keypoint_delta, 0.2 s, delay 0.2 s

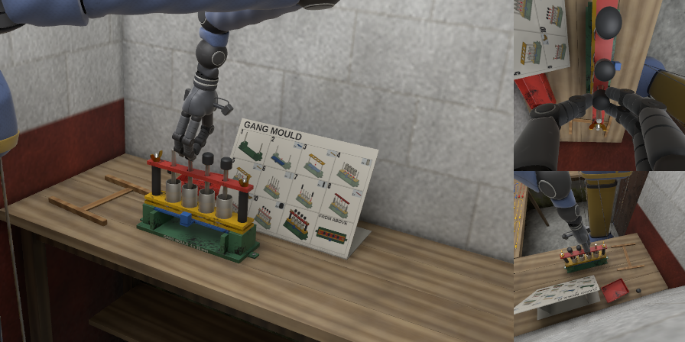R -132 611 1572, -16 98 6, -48 -3 -88, 17, tips 0 -20 175, 15 19 177, -15 19 178. Base. Camera 860, 2 39 92, 100 -6 0

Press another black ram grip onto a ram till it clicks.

R500510499493500486507501513t500524488i500482493m500479492
